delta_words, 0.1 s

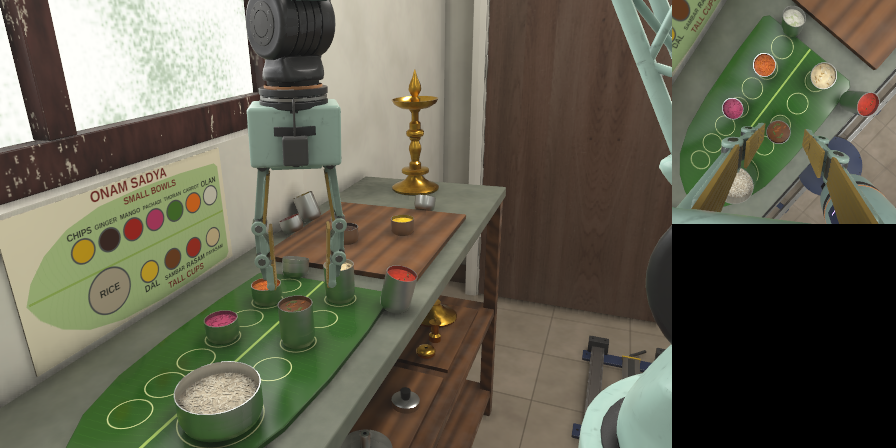R -69 331 721, -4 100 -1, 100 4 7, 73. Base. Camera 456, -2 34 94, 100 5 0

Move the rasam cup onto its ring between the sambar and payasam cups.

R right 34 up 24 away 20 tipnear 1 tipleft 2 open 1 B500500500
